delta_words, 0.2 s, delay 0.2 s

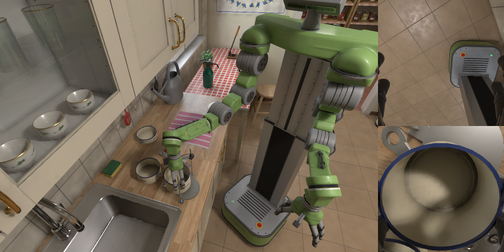R -104 864 613, 0 100 0, 21 0 -98, 125, tips 19 -73 146, 18 68 147, -18 70 147, -18 -69 147. L 364 804 338, 0 100 0, -64 0 77, 126, tips 18 74 147, 18 -74 147, -18 -74 147, -18 74 147. Base. Camera 940, -3 66 75, 100 5 0

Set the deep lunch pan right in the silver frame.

R up 10 close 20t500516504i500468504m500466504r500533504 L right 0 tipaway 0 B500500500
